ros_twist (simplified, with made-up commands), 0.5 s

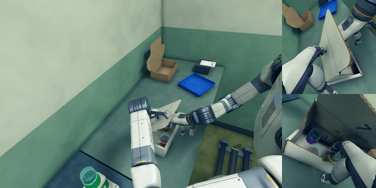R 441 -5 855, 13 -1 -99, 98 -12 13, 58, tips 15 10 124, 24 83 125, 7 85 126, -10 41 66, -21 39 60. L 520 87 945, -4 13 -99, -16 98 13, 96, tips 15 25 116, 21 -119 116, 4 -120 117, -12 -120 113, -28 -116 93. Base. Camera 283 508 1564, 43 -64 -64, -87 -49 -9

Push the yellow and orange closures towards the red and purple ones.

right_twist: {linear: {x: -0.023, y: 0.091, z: -0.002}, angular: {x: 0.00, y: 0.00, z: 0.07}}
right_gripper: {position: 0.058}
right_thumb: {thumb_x: 0.000, thumb_y: 0.000, thumb_z: 0.000}
right_index: {index_x: 0.000, index_y: 0.000, index_z: 0.000}
right_middle: {middle_x: 0.000, middle_y: 0.000, middle_z: 0.000}
right_ring: {ring_x: 0.000, ring_y: 0.000, ring_z: 0.000}
right_little: {little_x: 0.000, little_y: 0.000, little_z: 0.000}
left_twist: {linear: {x: 0.000, y: 0.000, z: 0.000}, angular: {x: 0.00, y: 0.00, z: 0.00}}
left_gripper: {position: 0.096}
left_thumb: {thumb_x: 0.000, thumb_y: 0.000, thumb_z: 0.000}
left_index: {index_x: 0.000, index_y: 0.000, index_z: 0.000}
left_middle: {middle_x: 0.000, middle_y: 0.000, middle_z: 0.000}
left_ring: {ring_x: 0.000, ring_y: 0.000, ring_z: 0.000}
left_little: {little_x: 0.000, little_y: 0.000, little_z: 0.000}
cmd_vel: {linear: {x: 0.000, y: 0.000}, angular: {z: 0.000}}
